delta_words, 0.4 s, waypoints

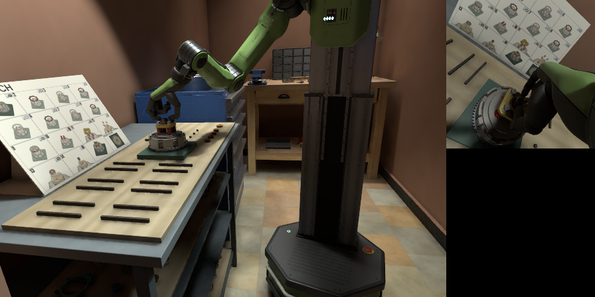R -192 185 873, 0 100 0, -98 0 19, 13, tips 17 27 106, 17 67 108, 7 44 72, -10 40 64. Base. Camera 1121, -1 31 95, 100 5 0

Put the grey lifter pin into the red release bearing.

R up 26 near 1 cw 3 open 1t500500500i500499500m500500502r500500502 B500500500
